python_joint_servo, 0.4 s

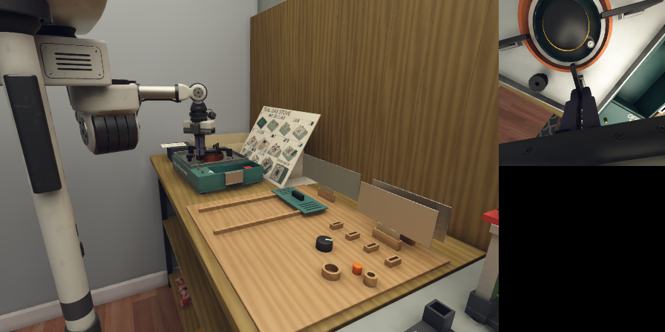R joints -97 100 85 118 78 89 -61, 580 253 965, 0 0 -100, 63 -78 0, 4. Torso joints 638. Base. Camera 139 -685 1217, 56 78 -29, 81 -58 1
arm.servo_j([-1.688, 1.751, 1.486, 2.063, 1.369, 1.559, -1.060])
arm.gripper.move(0.004)
torso.move(0.638)
base.move(0.000, 0.000, 0.000)

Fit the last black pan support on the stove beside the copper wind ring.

arm.servo_j([-1.689, 1.746, 1.495, 2.066, 1.379, 1.553, -1.062])
arm.gripper.move(0.000)
